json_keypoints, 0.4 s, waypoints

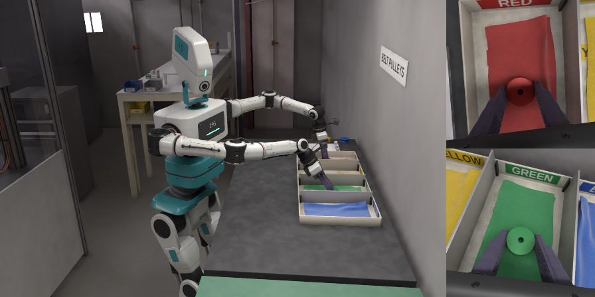R 632 174 24, 50 28 -82, 49 -87 0, 49. L 497 488 22, 18 10 -98, 47 -88 0, 49. Base. Camera 1093 -1391 844, -51 78 -36, 85 53 -5
{"right": {"points": [572.2, 141.0, 122.9, 615.2, 204.7, 24.5, 648.7, 144.3, 24.3]}, "left": {"points": [474.9, 476.1, 139.5, 513.0, 457.6, 22.1, 480.3, 518.6, 22.2]}, "base": [0.0, 0.0, 0.000]}

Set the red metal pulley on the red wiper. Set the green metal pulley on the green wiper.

{"right": {"points": [572.7, 141.3, 122.8, 611.1, 213.5, 24.5, 654.0, 136.2, 24.3]}, "left": {"points": [475.0, 475.9, 139.7, 519.0, 446.5, 22.2, 474.6, 529.3, 22.5]}, "base": [-0.1, 0.0, 0.000]}
